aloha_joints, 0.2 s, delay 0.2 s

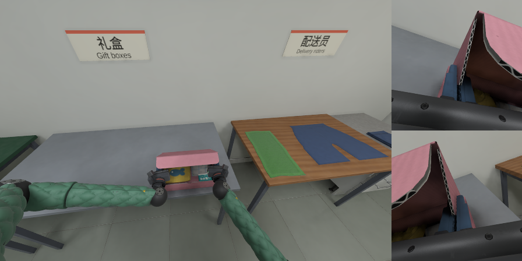R joints -8 20 -24 122 -49 -39 65, 668 -170 165, 100 -5 -7, -5 -99 -8, 3. L joints 56 47 -106 122 -39 -91 114, 660 172 165, 99 10 -7, 11 -99 9, 3. Torso joints 847. Base. Camera 145 -5 819, 78 -6 -62, -8 -100 0
[0.979, 0.815, -1.852, 2.132, -0.688, -1.591, 1.993, 0.03, -0.140, 0.341, -0.420, 2.124, -0.852, -0.678, 1.130, 0.02, 0.847, 0.000, 0.000, 0.000]

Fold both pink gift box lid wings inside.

[0.956, 0.782, -1.875, 2.074, -0.785, -1.634, 2.033, 0.03, -0.173, 0.286, -0.370, 2.067, -1.025, -0.548, 1.257, 0.03, 0.848, 0.000, 0.000, 0.000]
